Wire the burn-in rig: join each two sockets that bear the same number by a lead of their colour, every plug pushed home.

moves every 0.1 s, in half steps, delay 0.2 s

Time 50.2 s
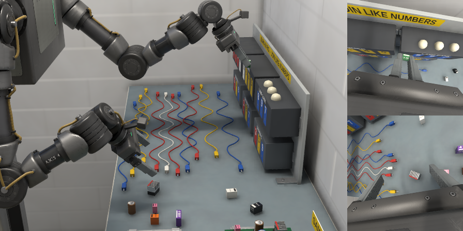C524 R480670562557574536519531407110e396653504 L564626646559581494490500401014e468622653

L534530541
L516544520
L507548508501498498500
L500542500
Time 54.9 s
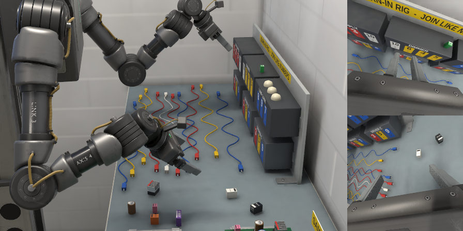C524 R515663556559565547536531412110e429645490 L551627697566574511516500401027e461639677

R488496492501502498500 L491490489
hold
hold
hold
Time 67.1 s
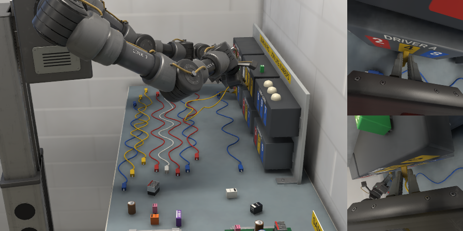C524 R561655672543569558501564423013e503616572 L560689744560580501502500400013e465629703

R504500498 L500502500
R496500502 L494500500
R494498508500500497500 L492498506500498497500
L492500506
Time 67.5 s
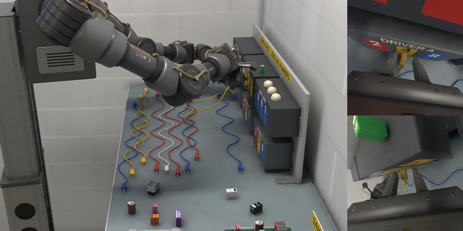C524 R562656671545568558500565424037e503617571 L561689743561579501501500400037e465630702

R497500503
hold
R501500496 L503500497
R501500496 L504500495
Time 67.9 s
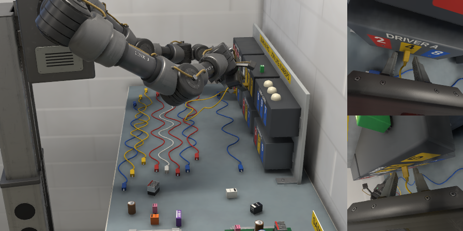C524 R561655672546567558501565424037e502617572 L559689744562579502502500400037e463630702

R501500496 L504498495
hold
hold
R500498500
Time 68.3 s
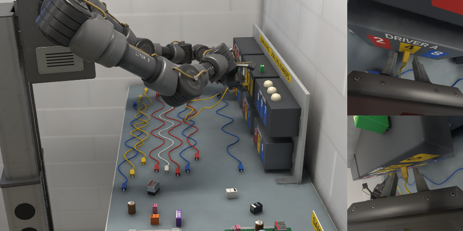C524 R561656672546567558501565424037e502618571 L560689744562579502503500400037e464630702

hold
hold
R500498500 L501498498
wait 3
R492484488e506502484 L489484498
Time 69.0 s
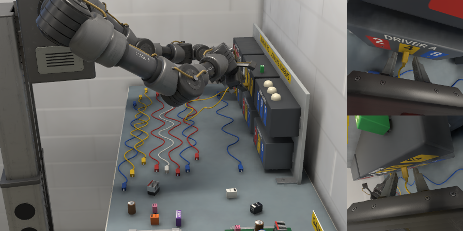C524 R561655672546567558501565424037e502618571 L560689744562579502503500400037e464630702

R482472474499502502500 L476468500
R477474454494506500500 L468462504502494501500
R474488435487512502500 L469468508500486503500
R474508417480518504500 L475482510499476504500
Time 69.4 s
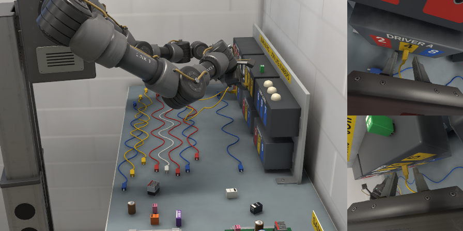C524 R559651667546568556500564423037e503620567 L557684744562579503504500400037e461634700

R477522407476524506500 L482492518499470504500
R478534400474528509500e470538482 L483500523499466504500
R478536400474528512500e463538494 L483500523499466504500
R478536400474528512500 L483502520499466504500
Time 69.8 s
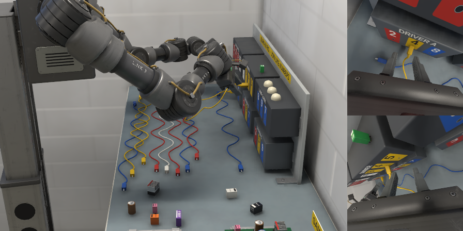C524 R554655649551577538485552416037e498627561 L552682747558581514523500403037e457637696

R479538405474530512500 L484502518500466503500
R485540413475532510500 L486504520502468501500
R491544424476534506500 L490508518500472500500
R498548432477534502500 L496510517500474500500
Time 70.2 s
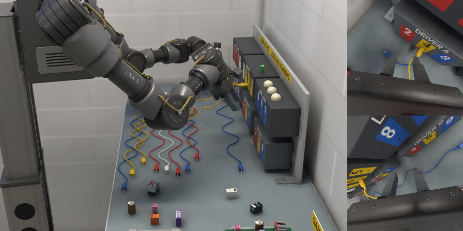C524 R550662630550586515465535413037e490635561 L549682751551582526545500411037e455639695

R499550436477534502500 L497510516501474498500
R501548435479534503500 L497508516501474498500
R499546436480534504500 L497510516501474498500
R499546436480534504500 L497510516501472498500
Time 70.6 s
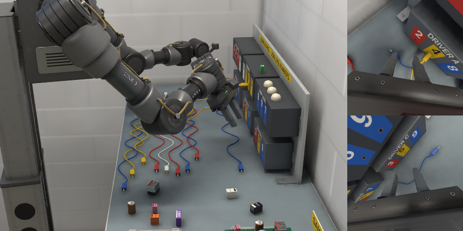C524 R550672617549587490444522420037e490635558 L548684755546581535561500420037e455639696

R501548438479534506500 L497512516503472500500
R501548438481534507500 L497512516503474500500
R500548439481534507500 L497510516501474498500
R499542446484528507500 L497508513501478498500
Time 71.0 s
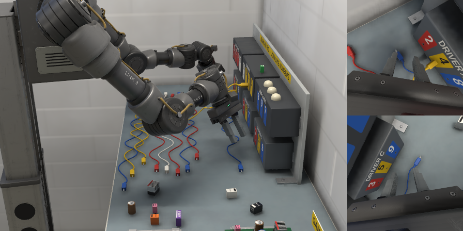C524 R550681604540585467426509434037e491635557 L547687758539581544575500433037e458637696

R500530457488522505500 L498506509501482498500
R500516476495512503500
L499502502500496500500
hold
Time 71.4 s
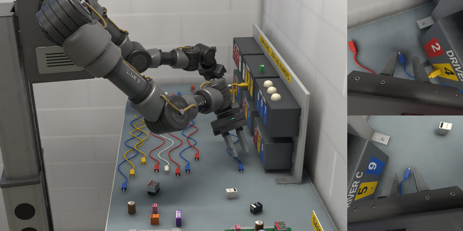C524 R550688595530583454416500446037e492634558 L547688760534580550582500443037e461635696

hold
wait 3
R500502500
hold
hold
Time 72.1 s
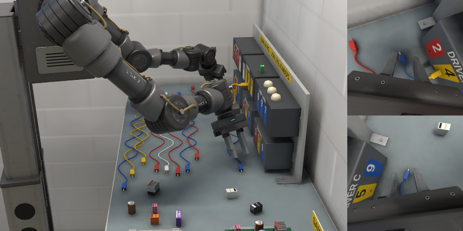C524 R550688595530583454416500446037e492634558 L547688760534580550583500444037e462634696

hold
R502518501499500502500 L500518500
R502538501 L500536503
R502544501e511486515 L500544503
R502536501 L500536503
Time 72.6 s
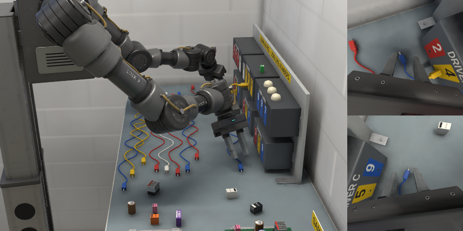C524 R550690595530583453416500446037e493632559 L547690760534580550583500444037e462634696

R502524501 L500528500
R500518500 L500516500
L500506500
hold
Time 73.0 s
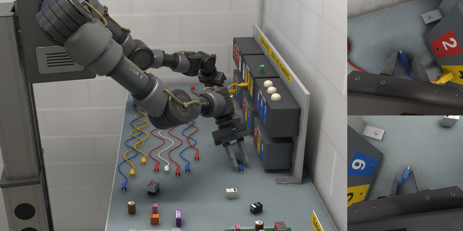C524 R550697595529583453416499446037e495631561 L547698761534580550583500444037e464632696

hold
R500500500500500500463 L500500500500500500463
hold
hold
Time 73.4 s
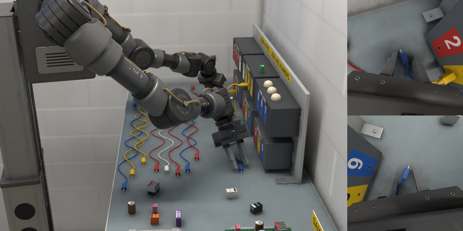C524 R550698595530583453416499446037e495631561 L547698761534580550583500444037e465632696

hold
hold
hold
hold
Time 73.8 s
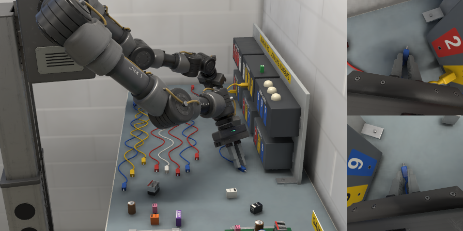C524 R550698595530583453416500446013e495631561 L547698761534580550583500444013e465632696

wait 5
R498480499 L498478499
R497460500500498500500 L498456499
R496446502498490499500 L496442499501506498500
R493448502497482497500 L491444498503514500500
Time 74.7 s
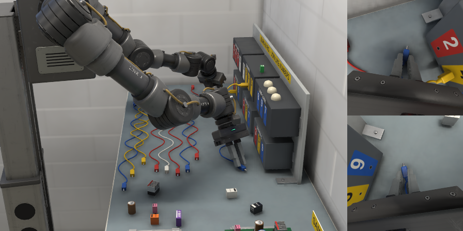C524 R550694595530583454416500445013e494632560 L547694761534580549583500444013e463634696

R490456502497472497500 L484448497504522498500
R486464504495464496500 L483452496503526497500
R485468505495460496500 L481456494503530497500
R483468504495458496500 L481454494503530497500
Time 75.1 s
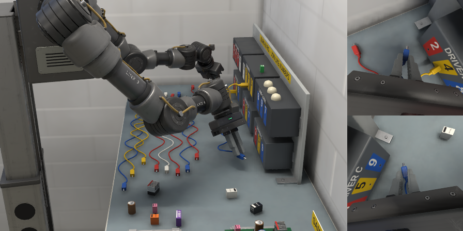C524 R548685596540582458427500431013e491636554 L544683760541579546574500433013e454639697

R485470505497458497500 L480456496503530497500
R485470505497460497500 L481456494504530495500
R486468507497460497500 L482458493502530494500
R488466511498462496500 L483466486501530496500
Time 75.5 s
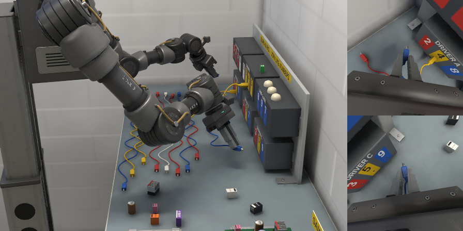C524 R545679597552580470451500413013e487639548 L541674759552577538558500419013e448643695

R491458529504464498500e484510500 L489484467498532499500
R492448549508468499500e483508523 L499508443496536502500
R498440567513472500500e486504541 L508532423495538503500
R503440576514474502500e492496549 L516550414493538505500
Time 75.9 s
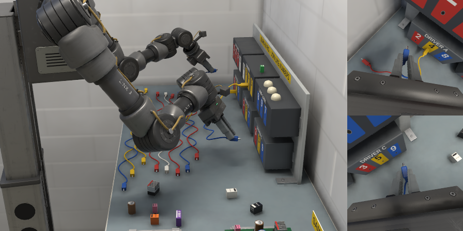C524 R543670603559579486474503403013e484642547 L538671752560576525539499408013e450644688

R513444583517472504500e503488552 L526562409493538505500
R519452582517472504500e514480549 L533568410493536502500
R521464571515476505500 L531562421495532503500
R518472555512482505500 L524550439496524502500
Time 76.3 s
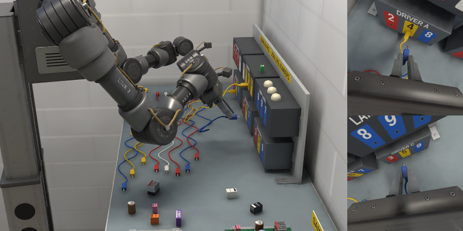C524 R545659619558581506493513401013e484640557 L543682735562578505513496401013e453644682

R511486530507490504500 L513528466499514502500
hold
R498500499501498498500
hold
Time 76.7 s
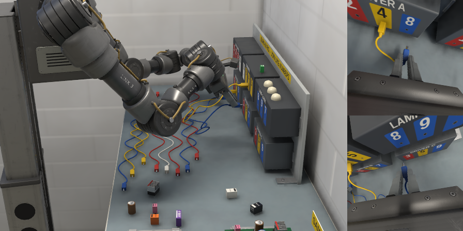C524 R548655627555582516501518402013e486637561 L546689726561579497502495400013e453644682

hold
hold
L500500500
hold
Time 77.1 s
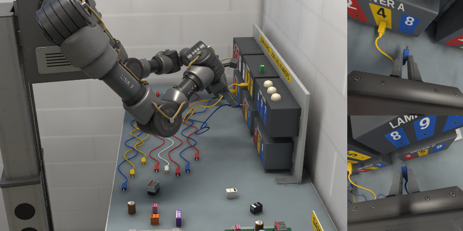C524 R547655626555582516502519402013e486637560 L546689727561579497502495400013e453644682

hold
hold
R528498495 L522500508
R553498493500500503500 L544502514498500499500
R559498493 L549500516
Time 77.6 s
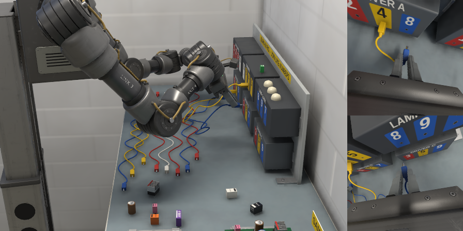C524 R548655626555582516502519402013e488636560 L546689727561579497502495400013e454643683

R545500497 L540502508
R530498496 L527498505
R520496498 L521496500
R517498499 L517498499
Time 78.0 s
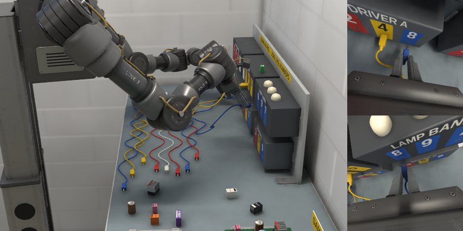C524 R558655625554582516501518402013e495631558 L555690729562579496502494400013e460639689

R517498499 L518500500
R514500499
hold
hold
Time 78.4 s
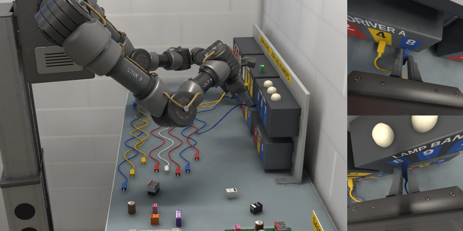C524 R561655625554583517502518402013e497629558 L558689729561579496502494400013e462637690

R521500500 L523500501
R534500500 L537500500
R537500500 L540500500
R533500499 L536500502
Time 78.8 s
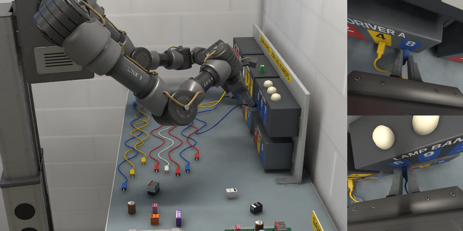C524 R562655625553583516502518402013e499628558 L559689729561580496502494400013e463635691

L536502502
hold
R533500499 L534502500
hold
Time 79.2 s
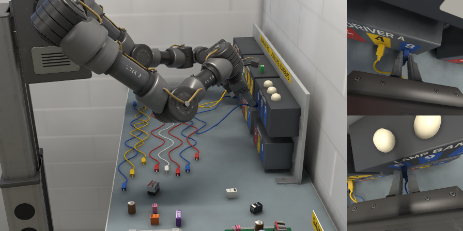C524 R562655625553583516502518402013e499627558 L559689729560580496502493400013e464634692

hold
R517500499 L518502500
R507500498501504496524 L504502501501500493524
R504500498 L500502500
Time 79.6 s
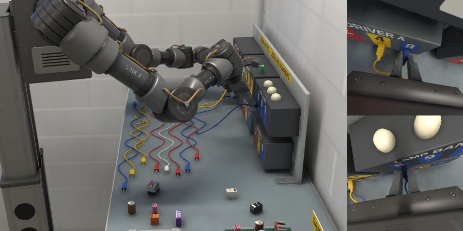C524 R562655625553583517502518402013e499627558 L559689729560580496502493400013e464635692

R504500498
L500502500
R495498503500498497500e508494494 L493498505
R495498506 L492498506
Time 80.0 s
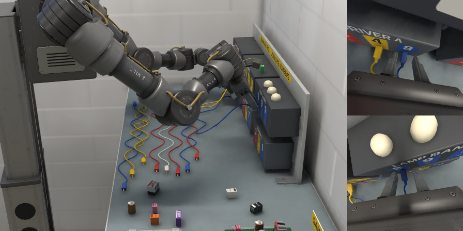C524 R564655624554583516500518402037e498628557 L561690728562579496501494400037e463636690

L496500505
hold
L501500498
R500500497 L501500496
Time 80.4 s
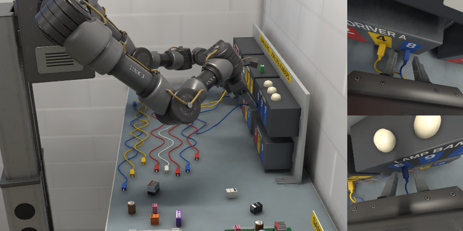C524 R563655626555582516502518402037e499627557 L559689730562578496502494400037e462636691

R498498496 L502500494
hold
hold
hold
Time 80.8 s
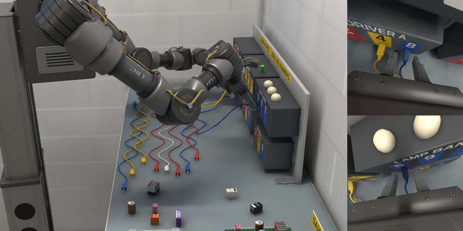C524 R563655625555582516502518402037e499628557 L559690729562578496502494400037e462636691

hold
R486482498 L486478501
R473466495 L470460501e490516475
R457476500 L458454503499500502500e489518470
R448502508 L455460506500500503500
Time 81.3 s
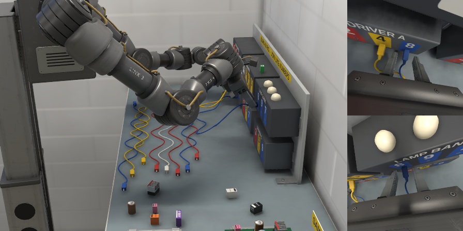C524 R560652625554582517502519402037e495630560 L557686729562578496502494400037e461638688

R439534519 L452468509500500503500
R441550523500502500500 L452476509499500504500
R460540516 L468486507
L487494502
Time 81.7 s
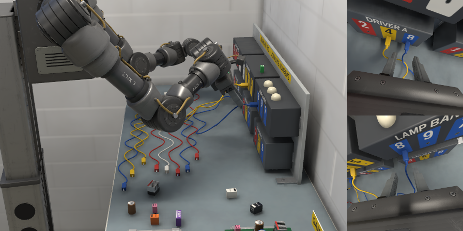C524 R549656628555582516501518402037e489635561 L547679731561579496502494400037e459641683

R499502502
hold
hold
B496500501
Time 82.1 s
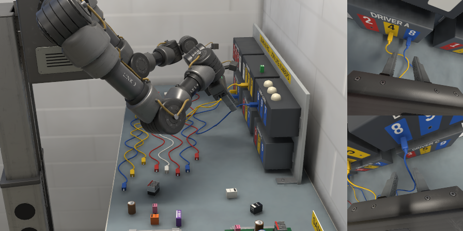C524 R547659629555582516501518402037e489636560 L546678731560580496502493400037e459641683

B484500504
B471500508
B467499515
L487490500501500498500 B475499516
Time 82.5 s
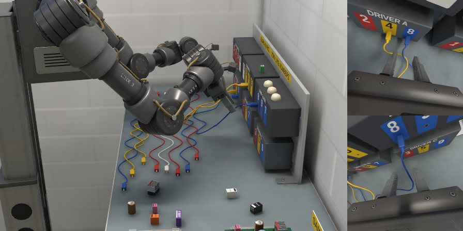C524 R543660627554583515500518402037e483636558 L543679729559580495501493400037e455640681

hold
hold
L518514500
hold
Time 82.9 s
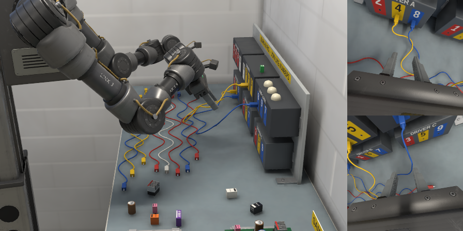C524 R533658630555582518504518402037e478636560 L529677733561579498504494400037e445641682

hold
hold
hold
hold
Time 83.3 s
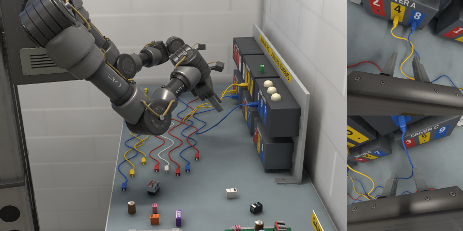C524 R534658629554582517503519402037e478636559 L531678731560580497504494400037e446641682

hold
hold
R496518496499508501500 L486496522501488501500 B500500500
R490538494495518503500 L470496546501476501500
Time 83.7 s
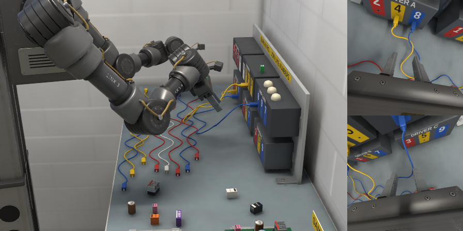C524 R535659629554582517503518402037e478636559 L532679732560580497504494400037e446641682

R488556492493524505500 L461498567501464501500
R491562495492528506500 L462500576503460503500
R491566492492530506500 L463500580503458503500
R488562489492530506500 L463500577502460504500
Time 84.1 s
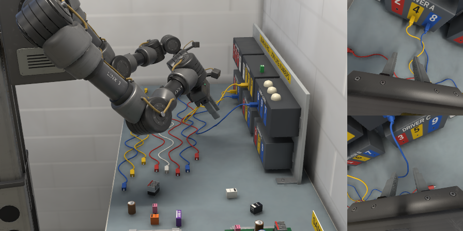C524 R533669628553584505488514402037e480634558 L525678743558581511525495403037e440643685

R478550486493532505500 L471506571503460503500
R472538480495536503500 L483510568504460501500
R466530478494538500500 L492518563503462500500
R466524475493540499500 L498520562503462500500
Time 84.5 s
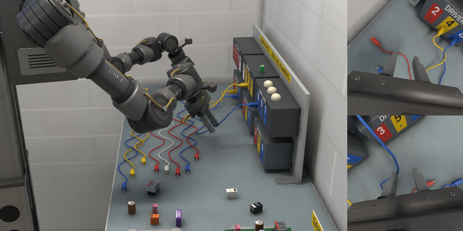C524 R529679625550586489465508407037e479634561 L520679758551581528551497414037e434644692

R464522474493540499500 L501522559503462500500
R464520474492540500500 L501522559503464500500
R464520474492540500500 L501522559503464500500
R463520475493540502500 L501520559504464501500
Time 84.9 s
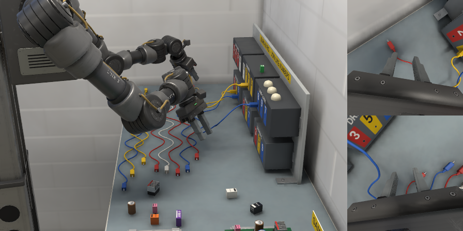C524 R522684620544585471440504420037e475636564 L519684771542581541572498430037e435640699

R469518478494534500500 L500518551503468500500
R476514482494528500500 L499512540501474501500
R487506488 L498508520501486501500
R494502495499506501500
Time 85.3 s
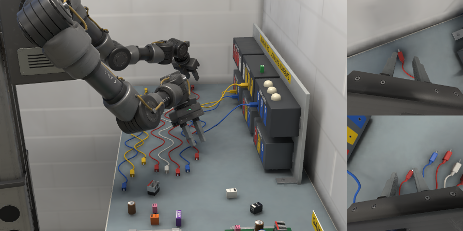C524 R516688616535583458422501437037e471637567 L519688781531580551585499448037e442633705

L499500499
R500500500500500500500 L501498499500500500500
hold
hold
